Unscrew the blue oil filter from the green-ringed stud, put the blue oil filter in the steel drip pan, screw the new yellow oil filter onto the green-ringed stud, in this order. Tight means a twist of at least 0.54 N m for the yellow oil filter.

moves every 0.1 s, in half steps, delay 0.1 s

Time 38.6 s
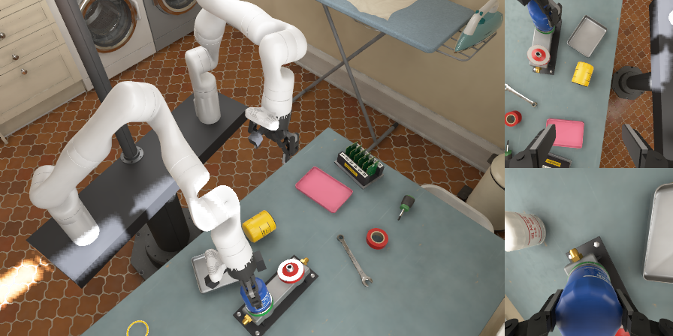C553 R494760347524594477468530590068e427661423 L506718429491599487421501561085e473640507

R500496500485436516500e466466447
R499494499486440518500e476480459
R497494497485440516500e483486472
R499494499482440513500
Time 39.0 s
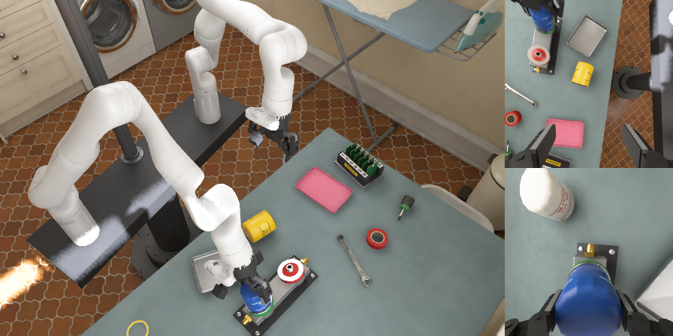C553 R494760347524594477426533559068e420654413 L506718429491599487421501561085e473640507

R499494499484440515500
R499496499482440513500
R500496497484440515500
R500496500485438516500
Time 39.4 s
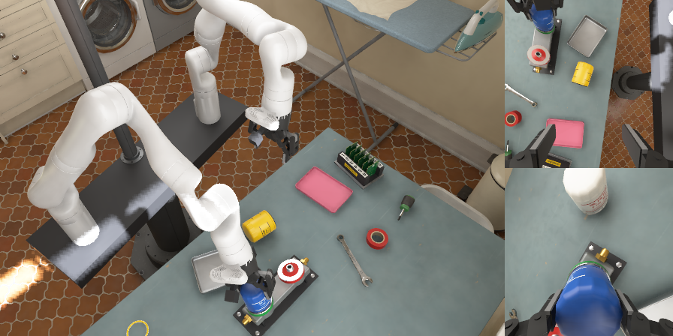C553 R493760347524594475406529518068e417652410 L506718429491599487421501561085e473640506

R500496500485440516500
R501498501487440515500
R501498504484438515500
R501498501487438515500
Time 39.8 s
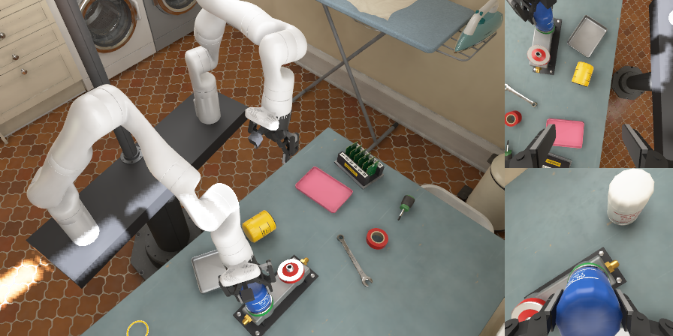C553 R493760346524594475405517472068e415651406 L506718429491599487421501561085e473640507

R498500504488440516500
R498500504485440516500
R498500504485440516500
R498500504487440515500
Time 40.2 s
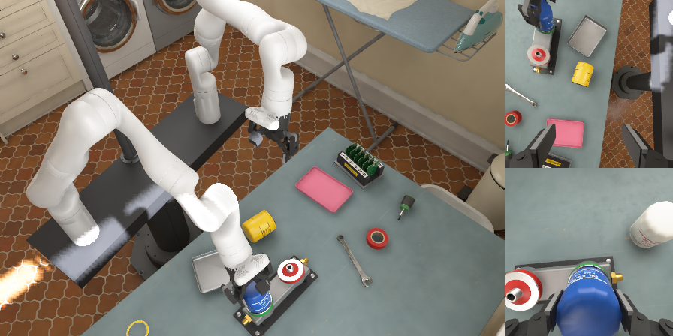C553 R494759346523594475426501433068e414650402 L506718429491599487421501561085e473640507

R499500501487440515500
R499500501485438516500
R496502501489438515500
R496502501484440518500
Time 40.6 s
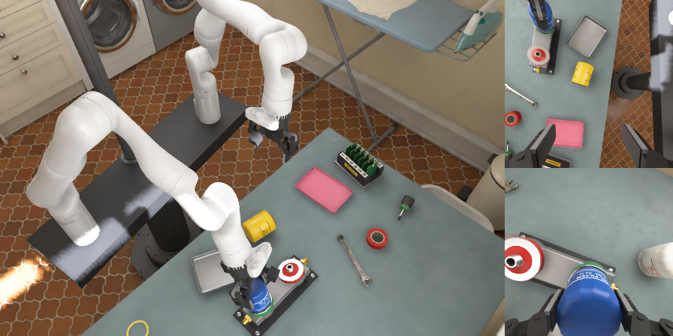C553 R494759346525594476463486408068e411649397 L507718429491599487420501561085e473640507

R497502500484442515500
R499500499490440512500
R499500499488442516500
R499500499484442515500
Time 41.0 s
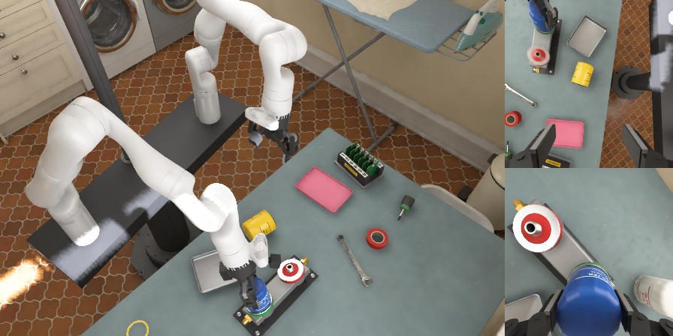C553 R494760347525594476507474404068e409649393 L506718428491599487421501561085e473640507

R499500499484442515500
R497500497485440516500
R497500497487442515500
R499498499484442515500
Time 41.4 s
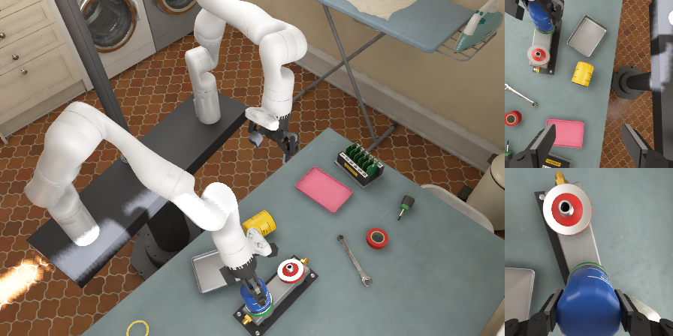C553 R494760347524594476550467420068e408649389 L506718429491599487421501561085e473640507

R501498499485444516500
R501498499482442513500
R500500497484442512500
R501500499484442515500
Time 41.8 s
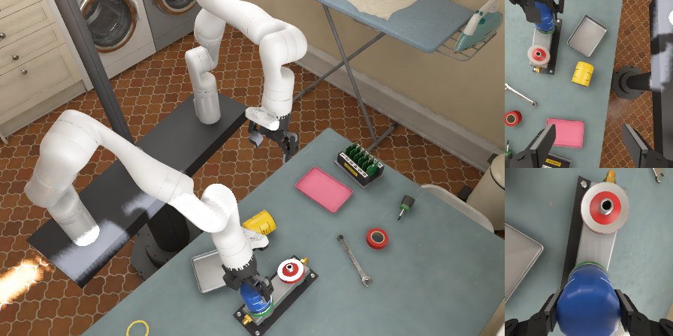C553 R493760347524594476582467452068e406650385 L506718428491599487421501561085e473640507

R501498499487442515500
R503498503488440516500
R503500503485442513500
R503500503482442513500
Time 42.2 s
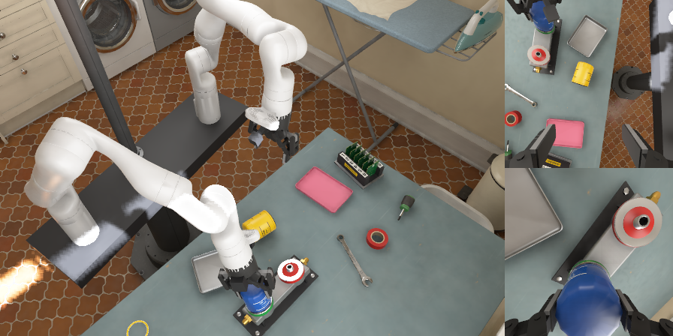C553 R493760346524594477597474495068e405651380 L506718428491599487421501561085e473640507

R501500499485444516500e496508474
R501498499486444518500e494518457
R500500500487442515500e486520446
R501500501484434515500e483524440
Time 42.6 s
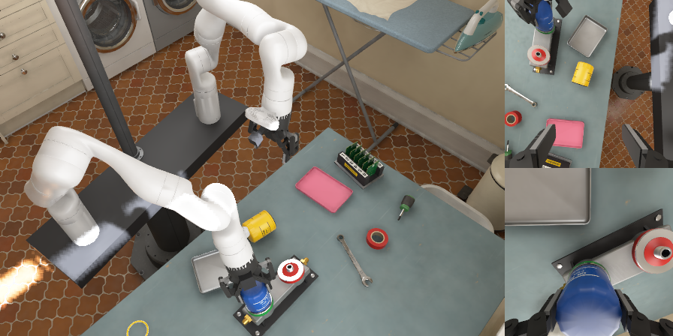C553 R493760347523594476592487538068e403652375 L506718429491599487421501561085e473640507

R500500503483430520500e488534433
R501500501483432520500e493542433
R500500500482436519500e496542442
R500502500485436513500e489542440
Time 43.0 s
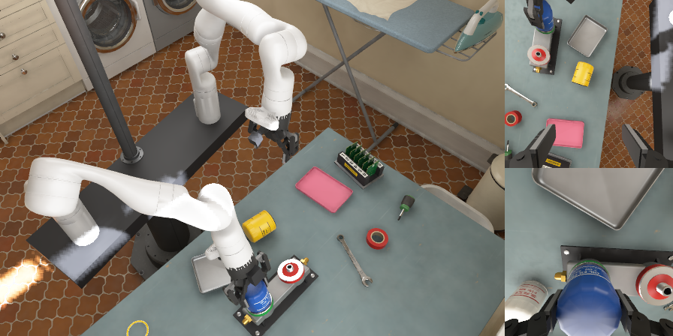C553 R493759347523594476563505578068e401659361 L506718428491599486421501561085e473640507

R500502500490444509500e484538444
R499502501490468509500e501524475
hold
R500502500500494500500
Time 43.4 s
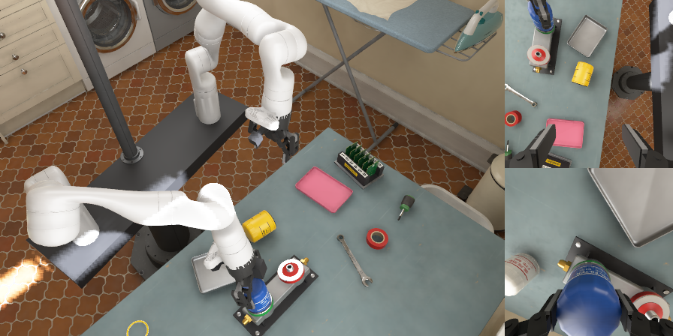C553 R494759347524594475531517594068e400666352 L506718429491599487421501561085e473640507

hold
hold
R499502499501496501511
hold
hold
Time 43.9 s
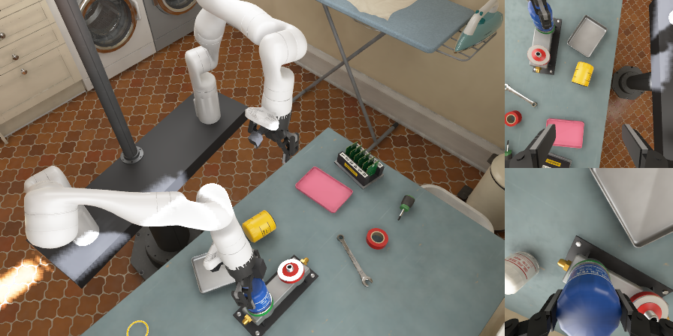C553 R494759347524594475530517594067e399667351 L506718429491599487421501561085e473640507

hold
R499500501500498500500
hold
hold
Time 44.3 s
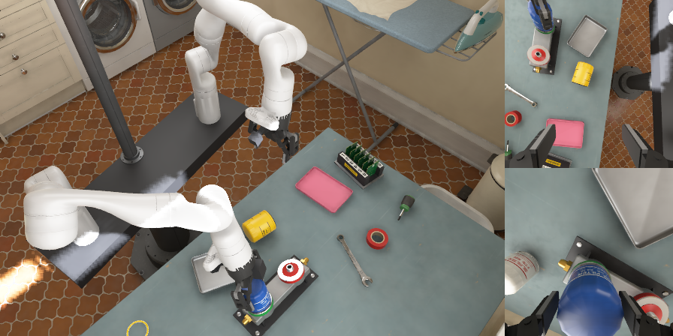C553 R493760346524594476529517594079e399667351 L506718429491599487421501561085e473640506

hold
R501500501501508499500
R501502501509532492500e503474530
R501500501515552487500e505454553
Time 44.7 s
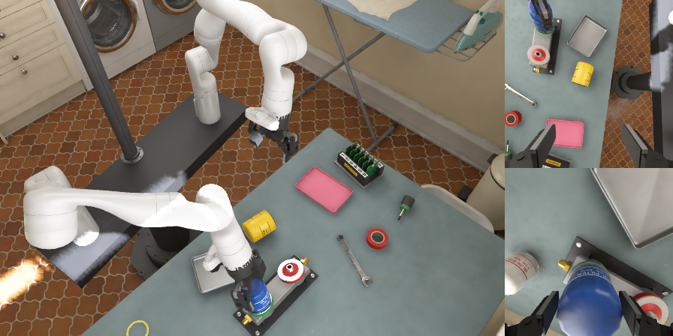C553 R493760346524594475531516594079e399666351 L506718429491599487421501561085e473640507

R500498500515560484500e506454560
R499498499516564482500e510458564
R497498500518568484500e511462568
R500498500519570482500e515466570
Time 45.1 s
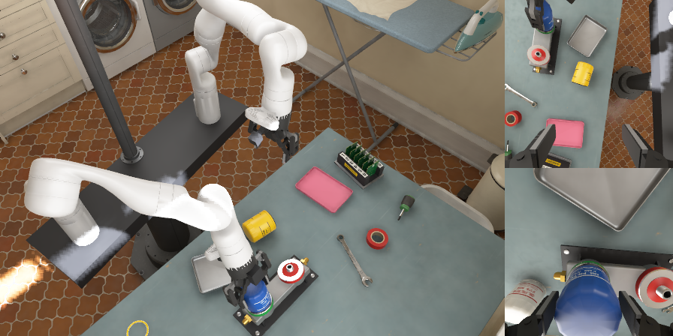C553 R494760347524594476570500571079e401657364 L506718429491599487421501561085e473640506

R501498501518570481500e516472572
R499498499518570481500e518478570
R500498500516566482500e517484560
R499498499513558485500e512492537
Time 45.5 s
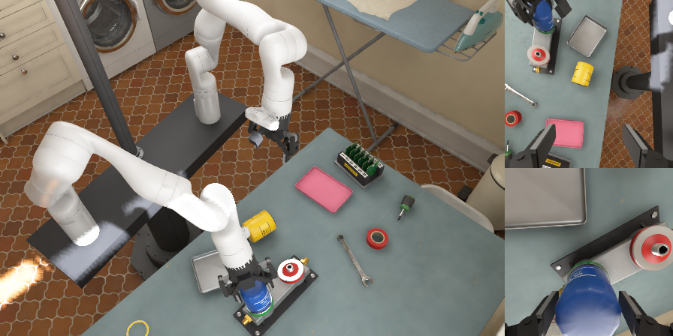C553 R494760347524594476596481522079e405651380 L506718429491599487421501561085e473641506

R500500500515554487500e507496523
R500502500515554487500e508498517
R500500500513554485500
R499500501513554485500
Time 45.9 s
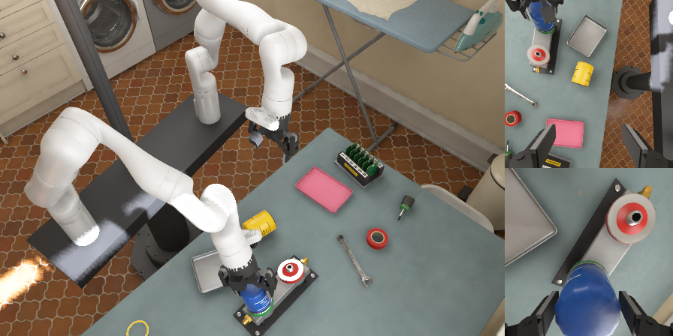C553 R494760346524594476592470476079e407649387 L506718429491599487421501561085e473640506

R499500499513554488500
R501500501513554488500
R501500501513554485500
R500500500513554485500
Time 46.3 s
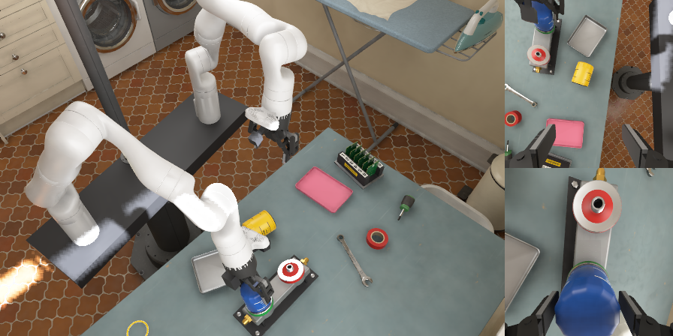C553 R494759347524594476570466437079e409649391 L506718429491599487421501561085e473640506

R499500499513554485500
R500500500513556485500
R499500499515556487500
R501500501515556487500
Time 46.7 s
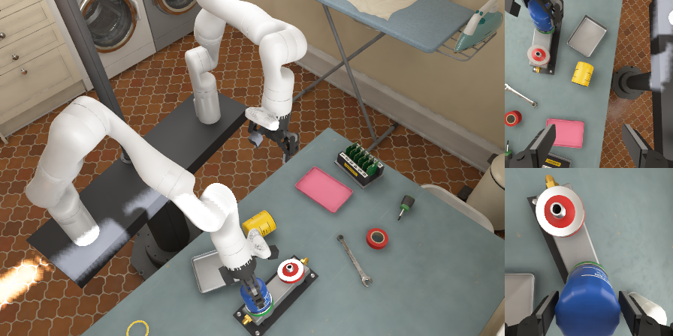C553 R493759346524594476531469410079e410649395 L506718429491599487421501561085e473640506

R500502500513556485500
R501502501513556485500
R499500499515556487500
R500500500515556487500
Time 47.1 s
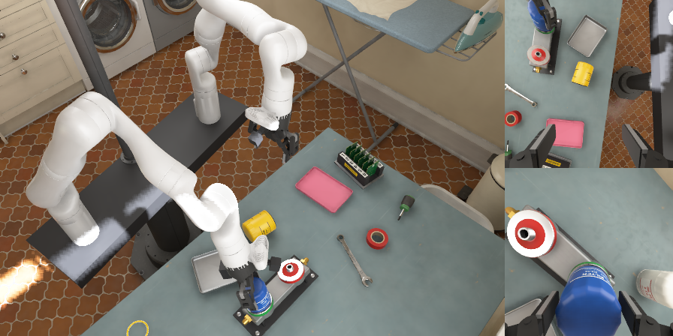C553 R494760347524594476486479403079e412649398 L506718429491599487421501561085e473640506

R500500500513556485500
R500500500513556485500
R500500500515556487500
R499502501515556487500
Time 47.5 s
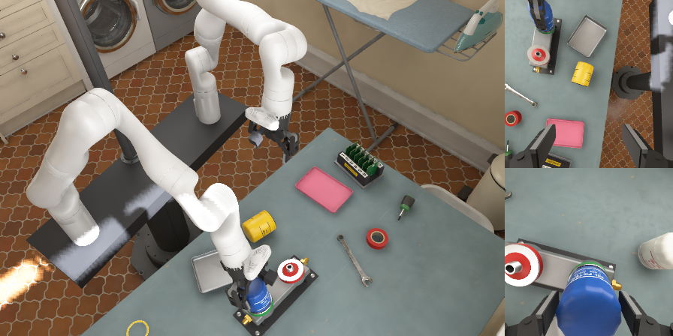C553 R494759346524594476444493418079e413650402 L506718429491599487421501561085e473640506

R501500501513556485500
R499500499513558485500
R500500500515556487500
R500502500515556487500e513508523
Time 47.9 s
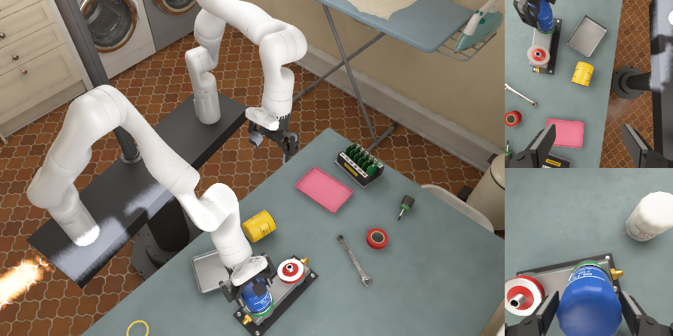C553 R494759346524594476414510450079e415651406 L506718429491599487421501561085e473640506

R501500501513556485500e514508525
R499500501513556485500e510508520
R499500499515554487500e511508517
R500502500515554487500e512510516
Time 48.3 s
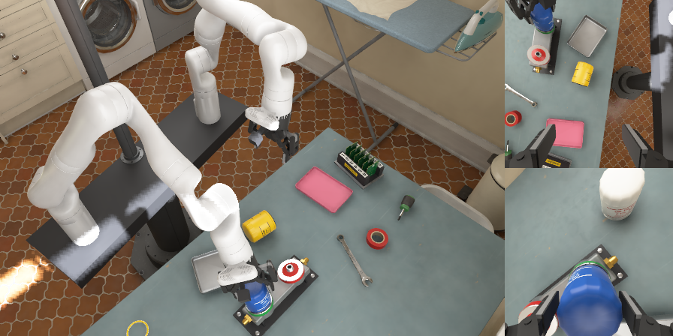C553 R493759347524594476403524494079e418652411 L506718429491599487421501561085e473640506

R501500499512554486500
R500500500512554486500
R500500500515554487500
R500500500515554487500
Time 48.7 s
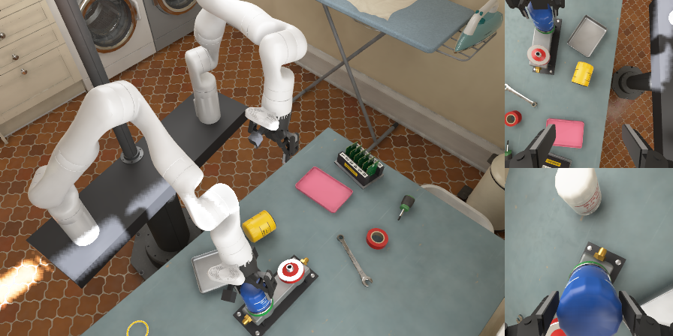C553 R493760346524594475413532537079e420654415 L506718429491599487421501561085e473640506

R500500500515554487500
R500500500515556487500
R500500500513556485500e517518525
R500500500515560484500e531532542
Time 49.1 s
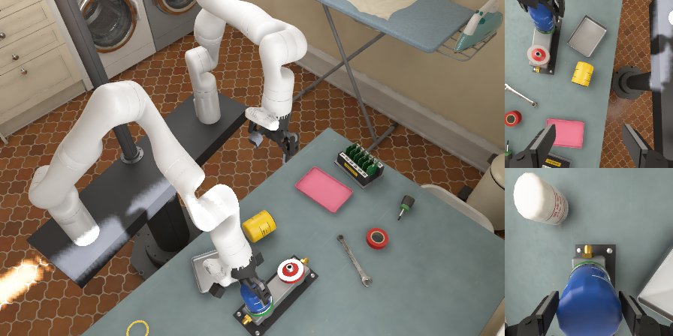C553 R493760346524594476441534574079e423657418 L506718429491599487421501561085e473640506

R500502500518568484500e543550553
R500502500519570482500e547560552
R503500500516564482500e545562546
R501502499515560484500e542564537
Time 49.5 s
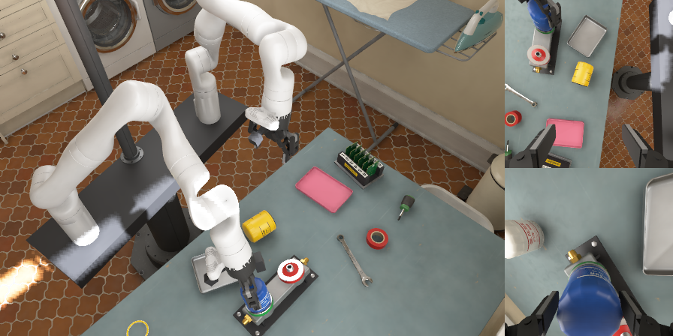C553 R493759347524594476490527596079e431666429 L506718429491599487421501561085e473640506

R500502500516558485500e538566530
R500502500515556487500e536566522
R500502497515554487500e533564516
R500502500515552487500e531564510
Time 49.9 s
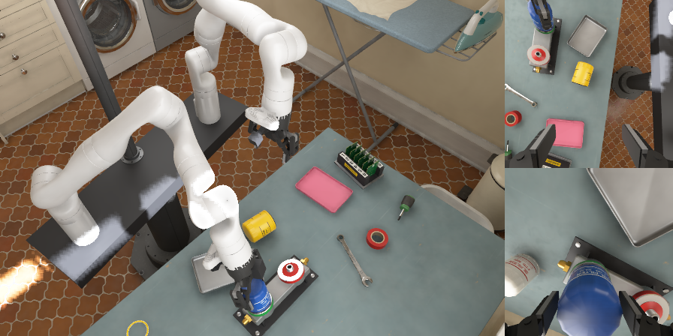C553 R493759346524594475538514592079e439681437 L506718429491599487421501561085e473640506

R499502499510536491500e521546505
hold
hold
R497502497500500500460
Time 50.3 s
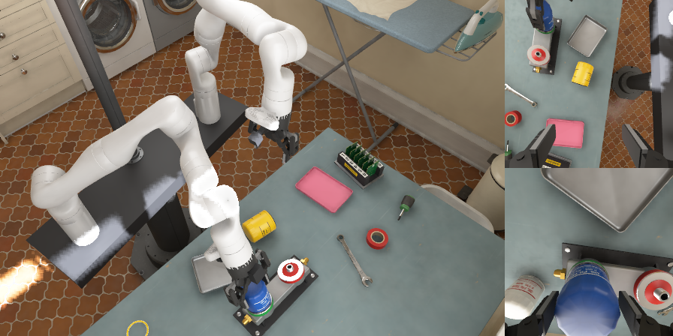C553 R494759347524594476561505579079e444691439 L506718429491599487421501561085e473640506

R499500499500500500460
R500500500500500500460
hold
R500500500500500500460
